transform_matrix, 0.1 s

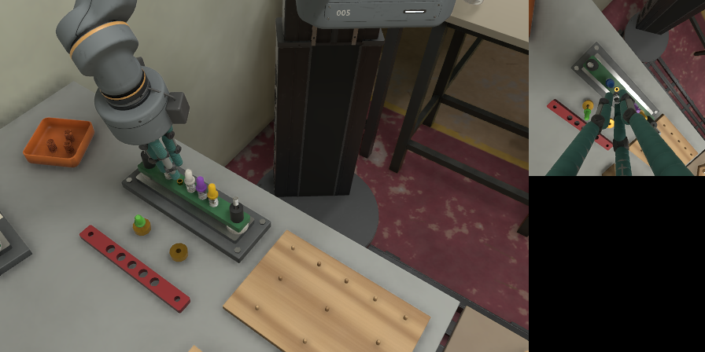R 394 -337 110, -16 13 -98, -77 60 21, 15. Base. Camera 940 -192 737, -64 2 -77, 3 100 0
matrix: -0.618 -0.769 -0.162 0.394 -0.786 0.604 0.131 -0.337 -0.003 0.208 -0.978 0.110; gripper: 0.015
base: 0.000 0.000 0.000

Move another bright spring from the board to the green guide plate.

matrix: -0.618 -0.770 -0.161 0.392 -0.786 0.604 0.132 -0.336 -0.005 0.208 -0.978 0.102; gripper: 0.011
